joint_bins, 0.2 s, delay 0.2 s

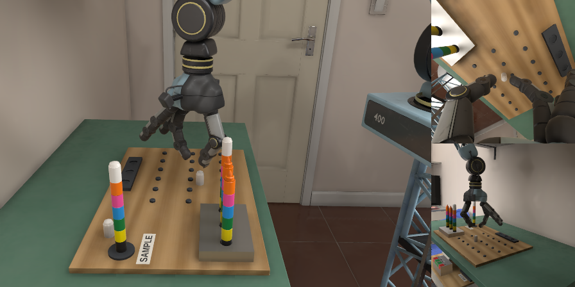R joints -6 27 -22 126 19 29 21, 564 -113 99, 2 -1 -100, 64 -77 2, 27, tips 0 -26 176, 30 125 157, 0 24 178, -30 124 157. Torso joints 506. Camera 679 599 425, -20 -90 -39, -98 21 3

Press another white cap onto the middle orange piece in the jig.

129 128 128 128 128 128 127 46 128 128 128 128 128 128 128 128 128 128 128 128 128
